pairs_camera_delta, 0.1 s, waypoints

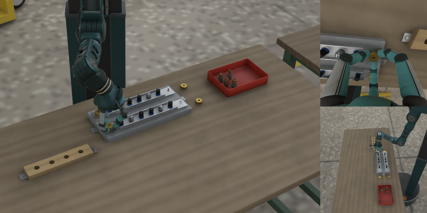R -171 62 1808, -4 78 63, -99 5 -12, 22, tips 0 -18 153, 17 10 153, -17 10 153. Base. Camera 1229, 4 -78 -63

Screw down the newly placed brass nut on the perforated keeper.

position x=+0 y=+0 z=+0 rotation rx=-1.2 ry=+24.5 rz=+19.7 grip=-17 thumb thumb_x=+0 thumb_y=+8 thumb_z=-5 index index_x=-15 index_y=-8 index_z=-7 middle middle_x=+14 middle_y=-8 middle_z=-7
